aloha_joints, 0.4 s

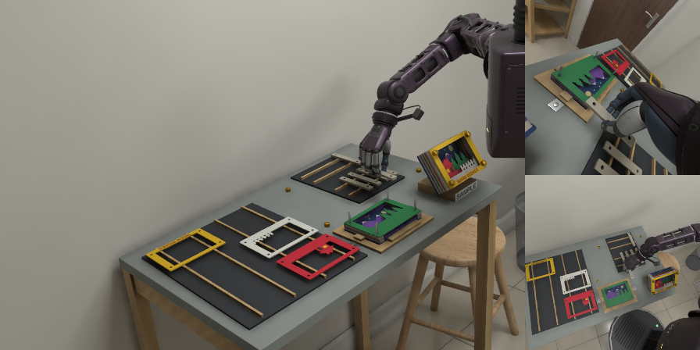R joints 75 79 -102 121 92 -35 -26, 366 -216 86, -5 2 -100, 49 87 -1, 12, tips 13 28 105, 18 53 105, 3 52 105, -10 50 102, -24 48 92. Torso joints 686. Base. Camera 201 1357 834, 26 -87 -42, -96 -24 -11
[1.304, 1.381, -1.786, 2.115, 1.600, -0.609, -0.458, 0.15, 0.013, 0.028, 0.105, 0.018, 0.053, 0.105, 0.003, 0.052, 0.105, -0.010, 0.050, 0.102, -0.024, 0.048, 0.092, 0.686, 0.000, 0.000, 0.000]

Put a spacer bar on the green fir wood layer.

[1.284, 1.299, -1.861, 2.374, 1.084, -0.608, 0.103, 0.00, 0.013, 0.038, 0.102, 0.017, 0.046, 0.103, 0.004, 0.049, 0.104, -0.011, 0.048, 0.102, -0.024, 0.049, 0.092, 0.683, 0.000, 0.000, 0.000]
